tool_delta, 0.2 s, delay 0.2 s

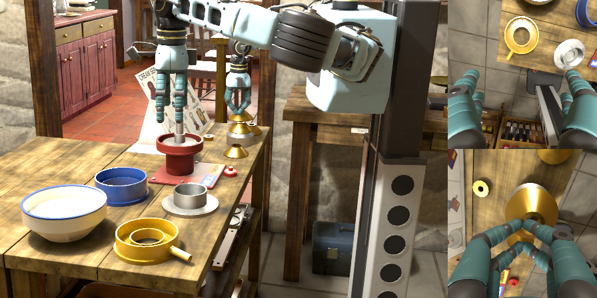R 57 504 1868, -1 100 0, 100 1 5, 0, tips 19 -7 130, 19 7 131, -19 6 130, -19 -4 131. L -99 302 1125, 0 100 0, 0 0 100, 112, tips 19 66 131, 19 -66 131, -19 -66 131, -19 66 131. Base. Camera 631, 1 33 94, 100 -2 0

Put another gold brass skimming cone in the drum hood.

R500502523502500500500t500517491i500472482m500475484r500526483 L500500500
